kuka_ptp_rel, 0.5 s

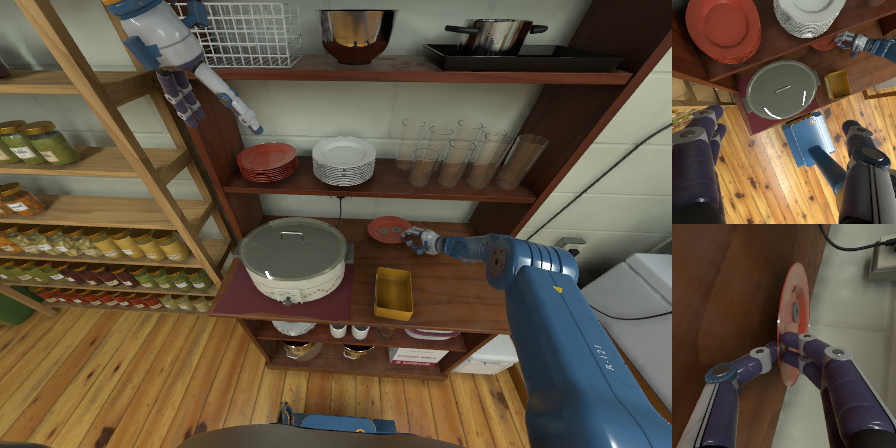R joints 93 15 50 91 -45 -128, 785 -237 44, 65 56 -51, 39 33 86, 0, tips 0 -11 143, 12 5 146, -12 5 146. L joints 172 6 72 6 -82 64, 550 225 566, 28 -19 -94, -41 -91 6, 126, tips 0 75 145, 12 -74 147, -12 -74 147. Torso joints 789. Camera 163 5 705, 72 4 -70, 6 -100 0

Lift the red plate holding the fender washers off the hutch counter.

R: PTP_REL {A1 0.06, A2 3.89, A3 6.71, A4 15.88, A5 -18.99, A6 -15.01}
R: SET_thumb({thumb_x 0.0, thumb_y -1.0, thumb_z 0.7})
R: SET_index({index_x 0.0, index_y -1.1, index_z -0.8})
R: SET_middle({middle_x 0.0, middle_y -1.5, middle_z -1.0})
L: PTP_REL {A1 -0.07, A2 -0.01, A3 -0.16, A4 0.02, A5 -0.06, A6 -0.01}
